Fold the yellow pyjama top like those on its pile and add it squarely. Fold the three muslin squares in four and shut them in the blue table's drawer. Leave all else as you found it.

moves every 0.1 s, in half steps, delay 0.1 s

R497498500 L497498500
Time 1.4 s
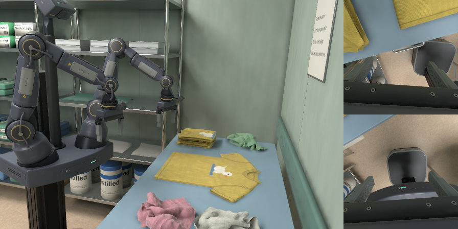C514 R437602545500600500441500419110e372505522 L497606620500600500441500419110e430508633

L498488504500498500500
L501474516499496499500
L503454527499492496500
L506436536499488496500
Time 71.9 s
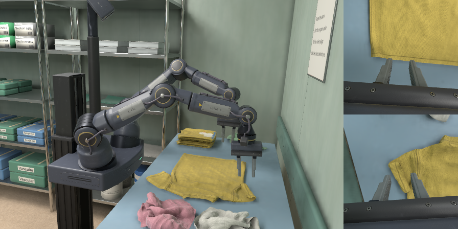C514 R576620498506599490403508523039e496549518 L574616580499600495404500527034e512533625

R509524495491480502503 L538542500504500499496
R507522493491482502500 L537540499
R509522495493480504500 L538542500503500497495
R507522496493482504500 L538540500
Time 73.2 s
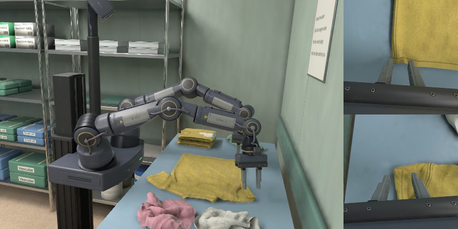C514 R581631496505598479400503492042e501561519 L592636580500600500404500527029e525554615

R497510500 L499506499
R499518501 L497510500
R499524501 L497512500
R499526501 L497514500
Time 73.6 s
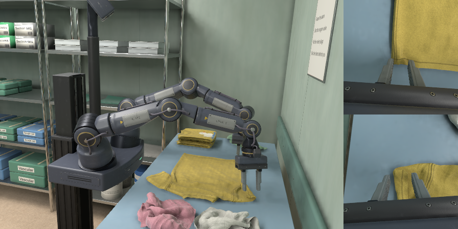C514 R581634496505598479400504492042e501562519 L592637580500600500404500527029e525555615

R499524501 L497514500
R499520501 L497510500
R499514501 L497506500
L497502500
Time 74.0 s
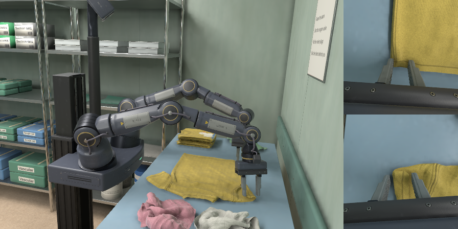C514 R582639496505598479400504492042e502565519 L592640580500600500404500527029e526556615

R497500500 L497500500
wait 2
R496500498 L497500500
R496502498 L497502500
R496504498 L497504500
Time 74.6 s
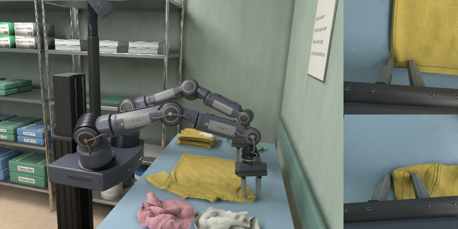C514 R582641496505598479400504492042e502566519 L592641580500600500404500527029e526557615

R496506498 L499504499
R497506497 L499504501
R497506497 L497504500
L497506500
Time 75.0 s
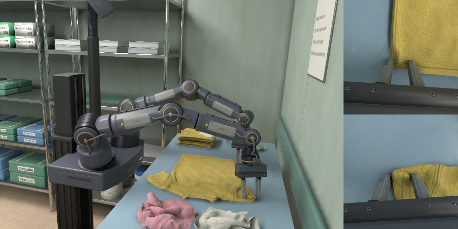C514 R582642496505598479400504492042e503566519 L592642580500600500404500527029e526557615

hold
hold
R496506498500500500491 L496504501501500501494
R492506500 L493504501
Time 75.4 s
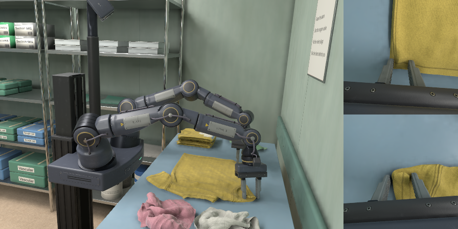C514 R582642496505598479400504492042e503567519 L592642580500600500404500527029e526557615

R487506498500500500483 L491506502500500500490
R485506498 L489506502
R487506498500500500481 L491504502500500500491
R489506500 L491504502
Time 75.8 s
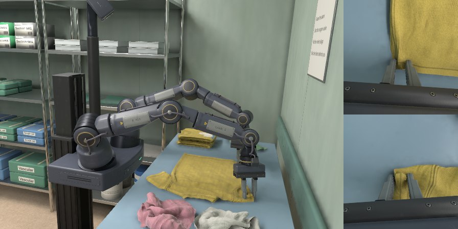C514 R580642496505598479400503493019e502564519 L591642580500600500404500527012e526556615

R489506500500498500492 L491506502500500500497
R486506499 L489506502
R489506500500500500495 L490506501501502501495
R489506500
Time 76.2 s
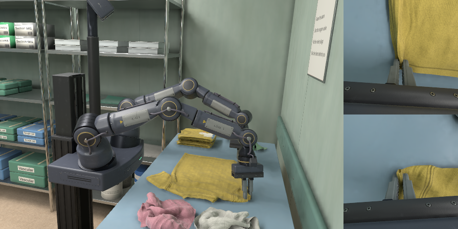C514 R578642495505598479400503492005e501561520 L590642581500600500404500527004e525555616

hold
L493504501500500500500
hold
L496506501
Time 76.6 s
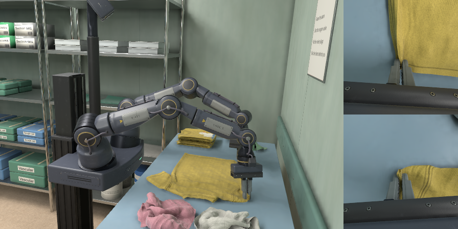C514 R577642495505598479400503492005e501560520 L590642581500600500404500527004e525555616

hold
R494508500
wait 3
Le499500484
Le495494474
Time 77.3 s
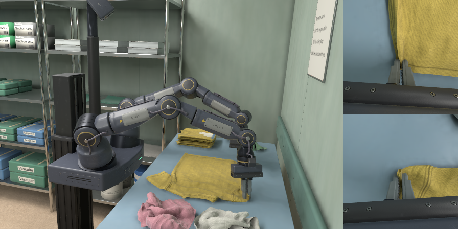C514 R577642495505598479400503492005e501560520 L590642581500600500404500527004e525555616

Le494494470
Le494494470
R494502500499502499500 L496502501501500499500
R493492501499504496500 L493496501499500496500
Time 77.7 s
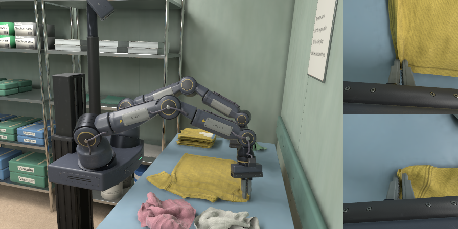C514 R577642495505598479400504492005e501560520 L590642581500600500404500527004e524552611

R489478502500506492500 L491488502498500491500
R484464506499510487500 L490480504498500489500
R480458505496512484500 L489476502496500487500
R479462506496512484500 L487478504495500486500
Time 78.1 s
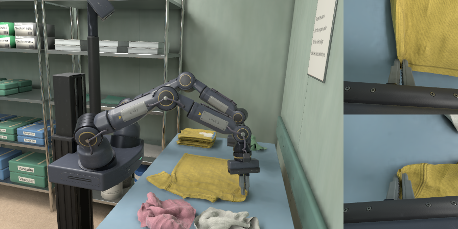C514 R575637496511597477401511498005e497551522 L588640581507600499404507527004e521546612

R477466508499512484500 L487480504495500486500
R474468507499514484500 L486480502496500484500
R470470509499514484500 L486482502496500484500
R467472509499514484500 L483484505495500483500
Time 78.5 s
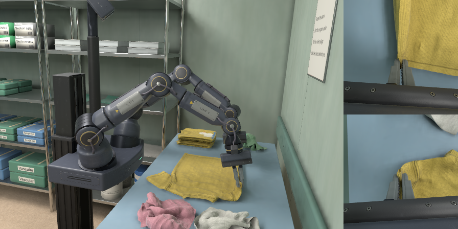C514 R570630498520595475403523507005e491539526 L586636582518598495405519526004e516538615

R464474509499514484500 L481486506495500483500
R463478510499512484500 L481486504495500486500
R461482511499512484500 L481488504495500486500
R461486511498514483500 L481492506496500484500
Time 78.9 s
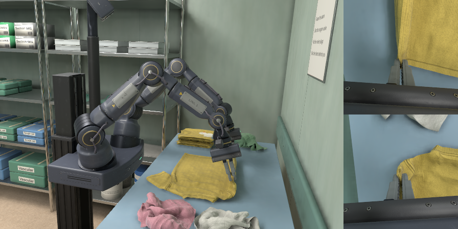C514 R563625500529592472407534516005e482530532 L582633583529595492408530525004e510530617

R461492511498514483500 L480496505495500483500
R463500510499512484500 L481496504495500483500
R463506510501512483500 L481500506495500483500
R461510511501512483500 L480502505496502484500
